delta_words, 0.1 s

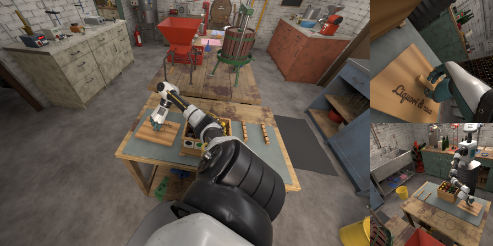R -142 602 532, -33 94 10, -28 0 -96, 22, tips 15 28 125, 23 66 126, 6 65 126, -10 40 66, -21 39 59. Base. Head -58 46. Camera 657, 2 73 68, 100 -3 0

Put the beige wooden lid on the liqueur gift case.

R down 10 tipaway 0 close 10t500506500i500494500m500494500r500500500l500501499 B500500500
